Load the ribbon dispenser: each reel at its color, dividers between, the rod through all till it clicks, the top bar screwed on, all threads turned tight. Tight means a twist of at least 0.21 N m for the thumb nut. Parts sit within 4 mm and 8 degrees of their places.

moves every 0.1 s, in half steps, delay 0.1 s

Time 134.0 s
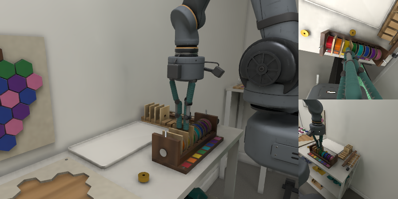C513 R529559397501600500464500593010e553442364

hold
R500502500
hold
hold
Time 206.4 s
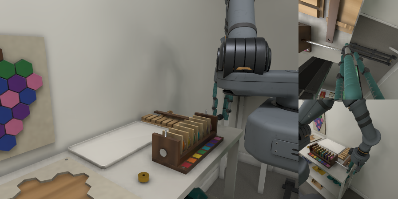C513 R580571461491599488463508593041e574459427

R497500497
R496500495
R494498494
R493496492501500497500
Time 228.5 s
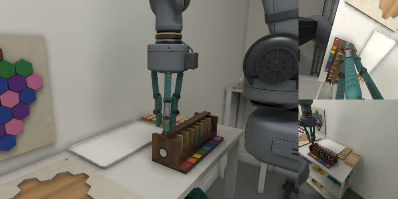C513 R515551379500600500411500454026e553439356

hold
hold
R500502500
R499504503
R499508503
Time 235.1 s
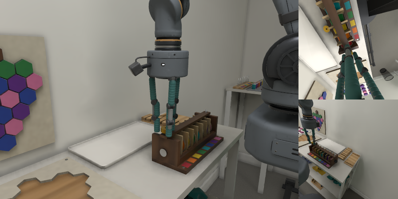C513 R515554379500600501598500482032e551441354

R500500500500384500500
R499500498500384500500
R498500501500386500500
R501500502501386497500
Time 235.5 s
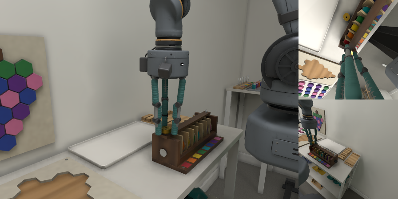C513 R515554379500600500583500556032e551441354

R500500500502384499500
R500500500500384500500
R500500500499386498500
R500500500499386498500e498502501
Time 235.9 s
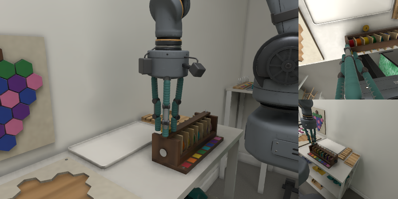C513 R515554380500600500499500600032e551440355

R500500500500384500500
R502500499500386500500
R501500502502386499500
R499500503502384499500
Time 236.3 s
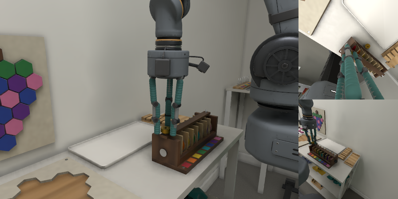C513 R515554380500600500422500563032e551440356

R499500498500384500500
R499500498500386500500
R500500500500386500500
R500500500500388500500e499500503
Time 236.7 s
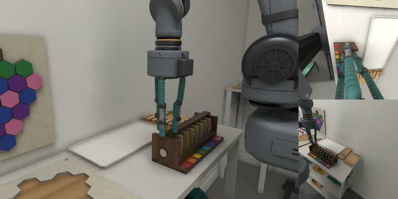C513 R515554379500600500402500480032e551439357

R500500500500424500500
R501500497502472499500
R500500500
R500500500500500500500
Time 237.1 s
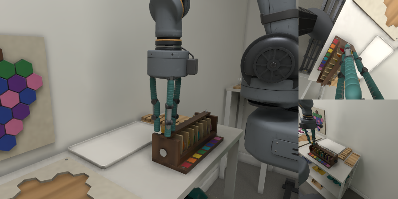C513 R515554379500600500420500439032e551439358

hold
hold
R500500500500524500491
R500500500500552500500
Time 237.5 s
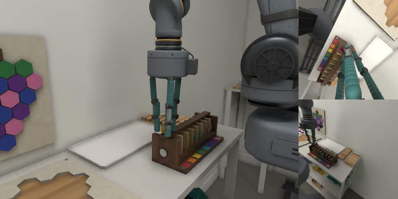C513 R515554379500600500419500441032e551439358

R500500500498580501500
R500500500498602501500
R498500501500612500500
R498500501500616500500
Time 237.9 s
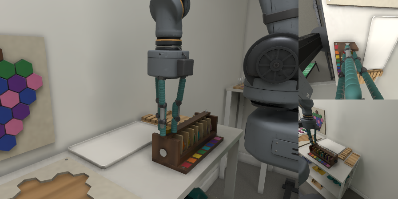C513 R515554379500600500400500503026e551440357

R498500501500616500495
R498500501498616501500
R498500501499614503500
R498500501501616502500
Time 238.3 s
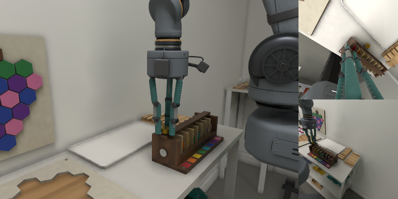C513 R515554379500600500431500572026e550440356

R498500501500614500500
R498500501498614501500
R500500500499616503500
R500500500501616502500
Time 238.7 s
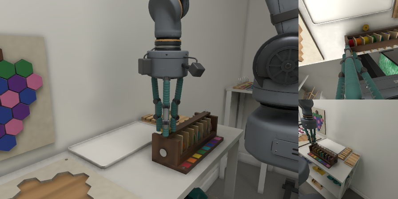C513 R515554379500600500522500598026e550440356

R500500500500616500500
R500500500500614500500
R500500500500616500500e502506493
R500500500501616502500
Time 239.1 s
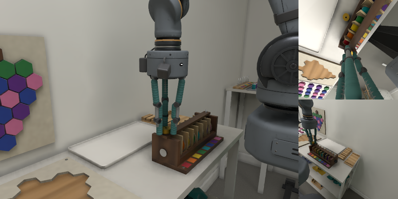C513 R515554379501600500589499545026e550441355

R500500500501616502500
R500500500498616501500
R500500500498614501500
R500500500500614500500
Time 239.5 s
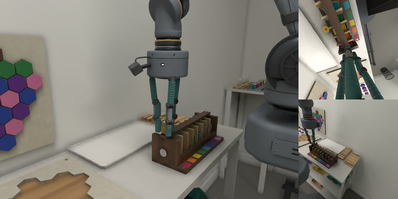C513 R515554379500600500595500470026e551442354

R500500500500616500500
R500500500500616500500
R500500500500616500500
R500500500501614502500
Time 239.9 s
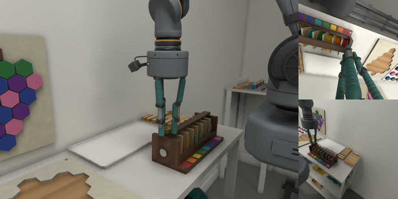C513 R515554379500600500527500404026e551442354

R500500500500616500500
R500498500498608501500
R500498500498566501500
R500498500500522500500
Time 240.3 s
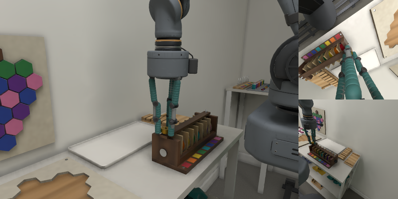C513 R515554379500600500455500411026e551442354

hold
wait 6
R500496500500500500510
R500496500500500500506
hold
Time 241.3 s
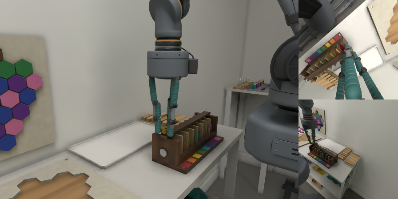C513 R515554379500600500446500416027e551442354

hold
R500502500500488500500
R500502500500466500500
R500500500500436500500e503504497
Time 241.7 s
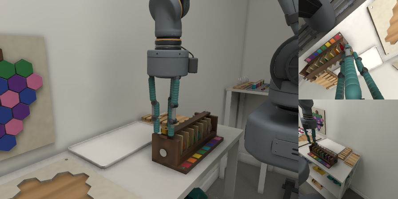C513 R515554379500600500447500415032e551442354

R500500500500408500500
R502500499500392500500
R498500501500386500500
R498500501502384499500
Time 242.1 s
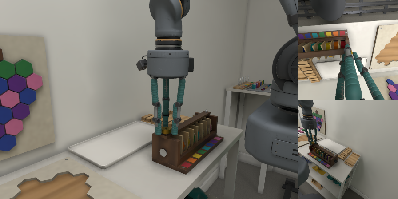C513 R515554379500600500511500401032e551442354

R500500500502384499500
R502500499500384500500
R500500500500384500500
R500500500500386500500
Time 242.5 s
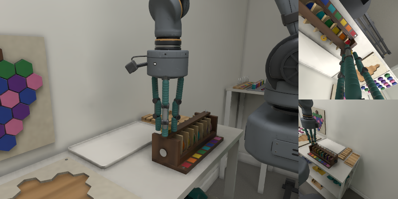C513 R515554379500600500577500437032e551442354

R500500500500386500500
R500500500500384500500e501502497
R500500500500384500500
R502500499501386497500
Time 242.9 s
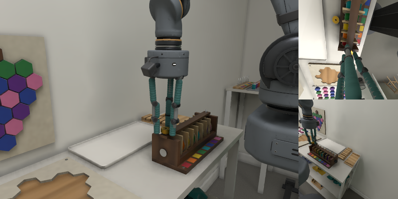C513 R515554379500600500598500519032e551441354

R499500503502384499500
R498500501500384500500
R502500499500386500500
R500500500500386500500
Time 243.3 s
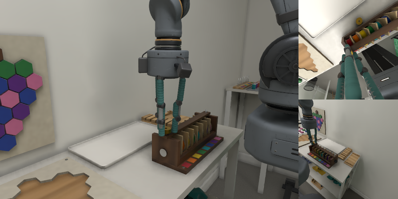C513 R515554380500600500538500593032e551441355

R500500500501386497500
R500500500501384497500
R500500500500384500500
R500500500500386500500
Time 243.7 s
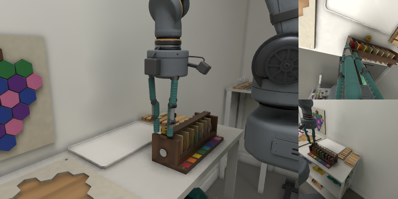C513 R515554379500600500453500588032e551440356

R500500500500386500500
R498500501500384500500e500500500
R500500500500384500500
R501500497502384499500
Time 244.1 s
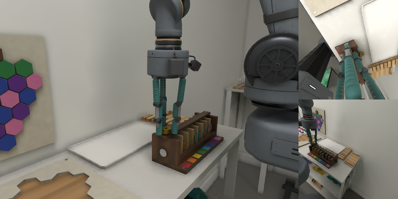C513 R515554380500600500402500520032e551440357

R500500500502386499500
R501500502500412500500
R500500500500458500500
hold
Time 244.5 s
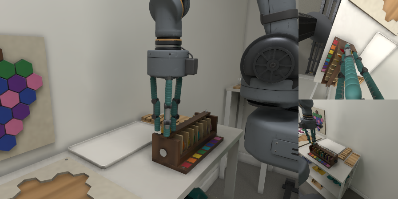C513 R515554380500600500418500443032e551439358

hold
hold
hold
hold
R501502502
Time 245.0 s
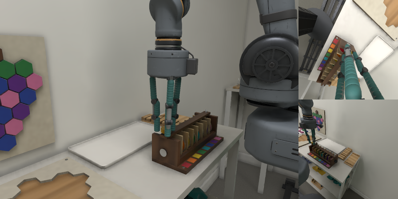C513 R515554379500600500420500440032e551439358

hold
hold
hold
R499500498500522500491
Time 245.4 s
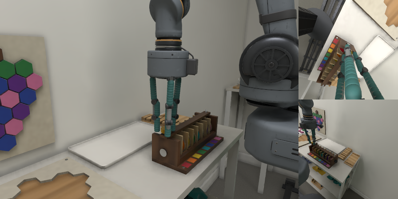C513 R515554380500600500420500440032e551439358

R500500500500550500500
R500500500500580500500
R500500500498604501500
R498500501498614501500
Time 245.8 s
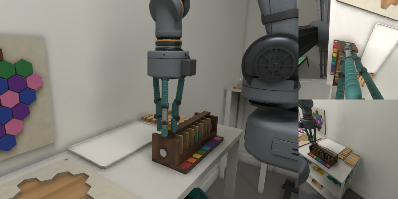C513 R515554379500600500402500481027e551439357

R498498501500616500500
R498498501500614500495
R498498501500614500500
R499498503499616503500
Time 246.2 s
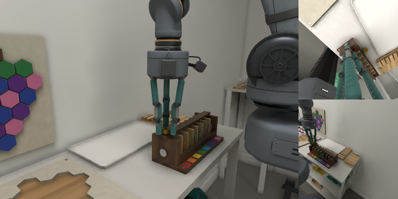C513 R515554379500600500423500564026e551440357

R499498503499616503500
R498498501500616500500
R498498501500614500500
R499498503501614502500e503506491
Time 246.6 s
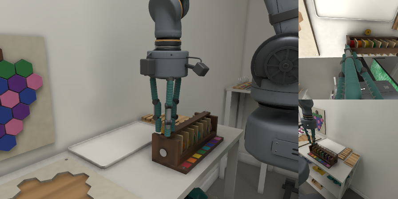C513 R515554379500600500490500599026e550440356

R499498503501616502500
R501498502501616502500
R499498503501616502500
R499498503501614502500
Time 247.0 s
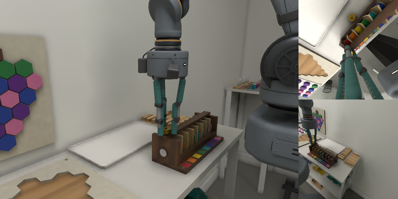C513 R515554379501600500577499563026e551441355

R501498502501616502500
R501498502501616502500
R501498502498614501500
R501498502498614501500
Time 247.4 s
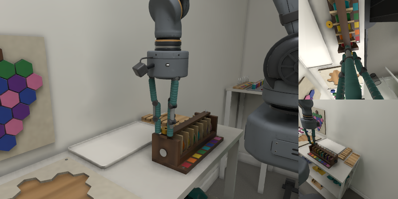C513 R515554379500600500598500481026e551442354

R501498502500616500500
R501498502500616500500
R501498502500616500500
R501498502500616500500
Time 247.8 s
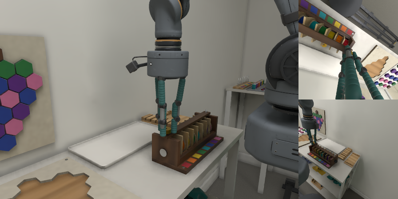C513 R515554379500600499547499412026e551442354

R501498502500614500500
R501498502500614500500e504506494
R501498502500608500500
R501498502500566500500
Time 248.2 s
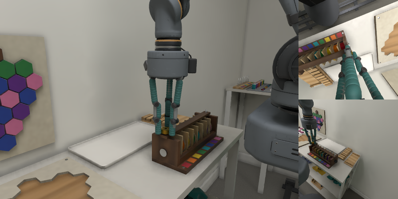C513 R515554379500600500463500407026e551443354

R499498503500522500500
hold
hold
R501498502500498500510
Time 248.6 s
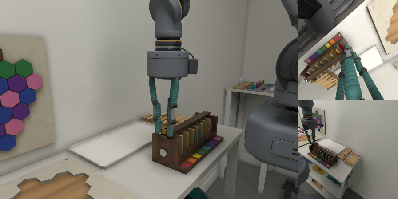C513 R515554379500600499445500416026e551443354

R501498502500498500506
hold
R499500498500500500500
R499500498500496500500
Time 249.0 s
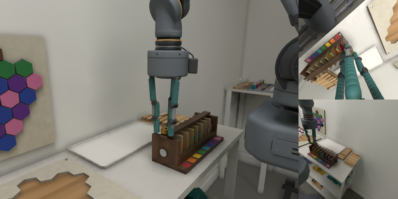C513 R515554380500600500446500416032e551443354

R499500498500476500500
R500500500500452500500
R500500500502422499500
R502500499502398499500
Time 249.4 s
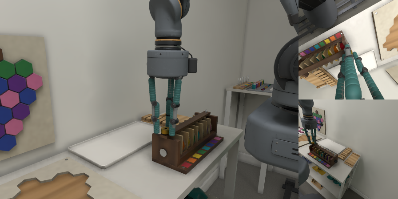C513 R515554380500600500470500405032e551443354

R502500499500386500500
R500500500500384500500
R498500501500384500500
R498500501500386500500
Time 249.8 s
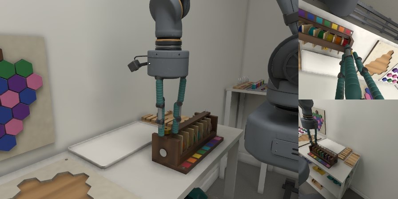C513 R515554380500600500553500415032e551442354

R500500500500386500500e500502500
R502500499500384500500
R502500499502384499500
R499500503502386499500
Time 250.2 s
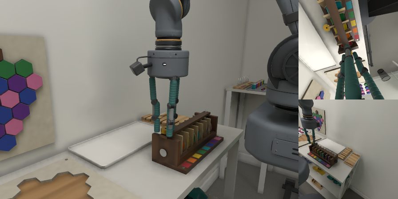C513 R515554379500600500599500486032e551442354

R500502500499386498500
R500500500500386500500
R500500500500384500500
R500500500500384500500
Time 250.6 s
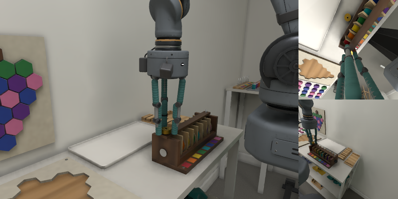C513 R515554380500600500574500567032e551441355

R500500500500384500500
R500500500500386500500e500502500
R500500500502386499500
R499500498502386499500
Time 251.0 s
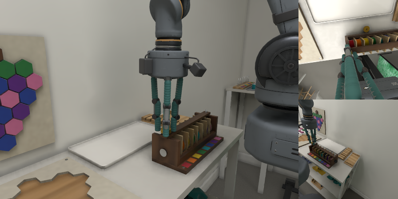C513 R515554380500600500506500600032e551441355

R500500500501384497500
R500500500499384498500
R500500500500386500500
R500500500500386500500
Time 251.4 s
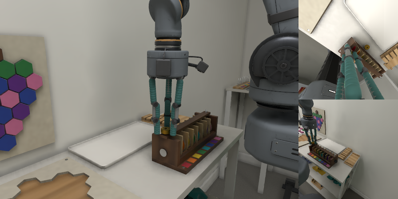C513 R515554380500600500420500560032e551440356

R500500500500384500500
R498500501500384500500
R500500500502386499500e500500500
R500500500502394499500
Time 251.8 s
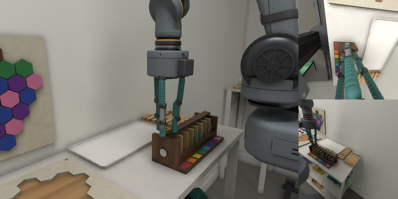C513 R515554380500600500401500486032e551439358

R501500497500434500500
R501500502500476500500
hold
hold
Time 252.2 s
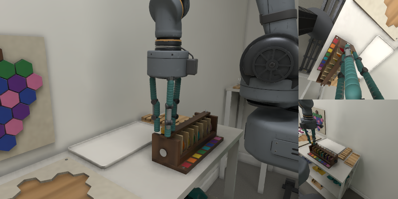C513 R515554380500600500421500439032e551439358

R499500498500526500491
R500500500498552501500
R500500500498580501500
R500500500500602500500
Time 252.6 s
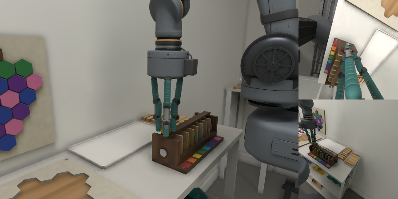C513 R515554379500600500407500462027e551439358

R498500501500614500500
R498500501500616500495
R498500501500614500500
R499500503498614501500
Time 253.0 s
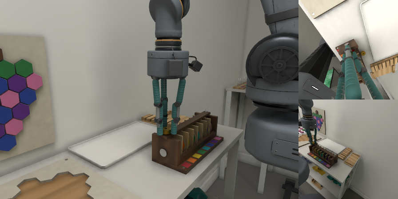C513 R515554379500600500411500545026e551440357

R499500503498616501500
R499500503501616502500
R498500501501616502500
R498498501500614500500
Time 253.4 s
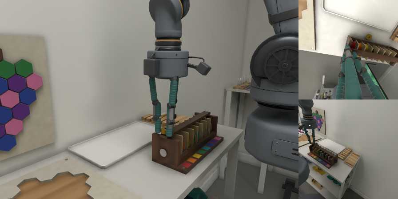C513 R515554379500600500478500598026e550440356

R499498503500614500500e503506491
R499498503501614502500
R501498502501616502500
R499498503501616502500
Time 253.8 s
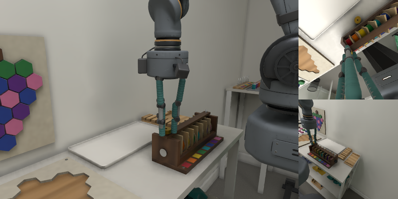C513 R515554379501600500561499579026e550441355

R499498503501616502500
R501498502501616502500
R501498502501614502500
R501498502501616502500
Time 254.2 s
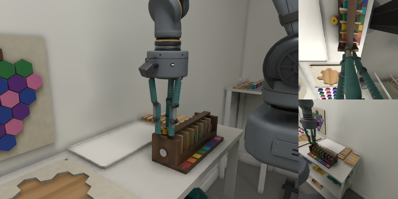C513 R515554379501600500600499503026e551442354

R501498502501616502500
R501498502500614500500
R501498502498614501500
R501498502500616500500
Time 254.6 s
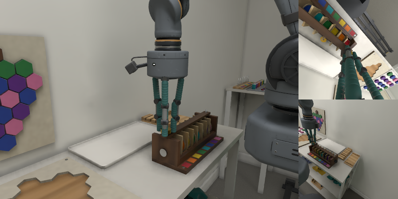C513 R515554379500600500566500425026e551442354

R501498502500616500500
R501498502500616500500
R501498502500616500500
R501498502500608500500
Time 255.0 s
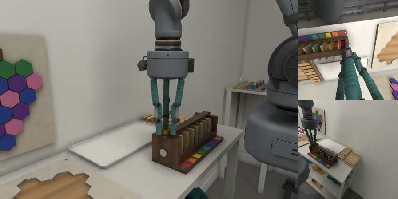C513 R515554379500600500484500401026e551442354

R501498502500566500500
R501498502500524500500
hold
hold
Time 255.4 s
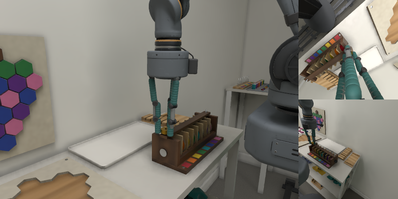C513 R515554379500600500446500416026e551442354

R501498502500498500510
R501498502500498500506
hold
hold
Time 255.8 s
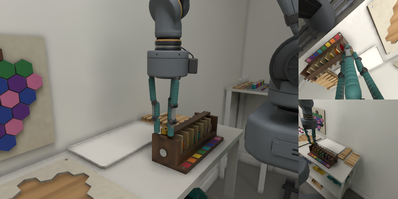C513 R515554380500600500446500416031e551442354

R499500498500496500500
R499500498500476500500
R499500498500452500500e503506495
R500500500500426500500
